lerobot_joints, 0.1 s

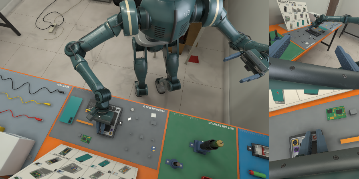R joints 44 71 -52 103 -141 64 63, 536 -455 32, 60 -28 -75, -43 -90 0, 13. L joints 26 47 1 108 -55 76 -49, 424 201 260, 13 -98 -12, -99 -13 -3, 110. Torso joints 293. Base. Camera 701 -282 797, -44 5 -90, 17 98 -2
{"right_j1.pos": 44.0, "right_j2.pos": 71.4, "right_j3.pos": -52.4, "right_j4.pos": 103.3, "right_j5.pos": -140.6, "right_j6.pos": 63.9, "right_j7.pos": 62.8, "right_grip.pos": 12, "left_j1.pos": 26.4, "left_j2.pos": 47.2, "left_j3.pos": 1.3, "left_j4.pos": 108.4, "left_j5.pos": -54.6, "left_j6.pos": 76.3, "left_j7.pos": -49.1, "left_grip.pos": 100, "t1.pos": 292.8, "forward.pos": 0.0, "left.pos": 0.0, "turn_left.pos": 0.0}

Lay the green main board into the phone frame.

{"right_j1.pos": 44.2, "right_j2.pos": 71.5, "right_j3.pos": -52.2, "right_j4.pos": 103.5, "right_j5.pos": -140.3, "right_j6.pos": 64.3, "right_j7.pos": 62.6, "right_grip.pos": 21, "left_j1.pos": 26.4, "left_j2.pos": 47.2, "left_j3.pos": 1.3, "left_j4.pos": 108.4, "left_j5.pos": -54.6, "left_j6.pos": 76.3, "left_j7.pos": -49.1, "left_grip.pos": 100, "t1.pos": 292.8, "forward.pos": -0.2, "left.pos": -0.2, "turn_left.pos": 0.0}
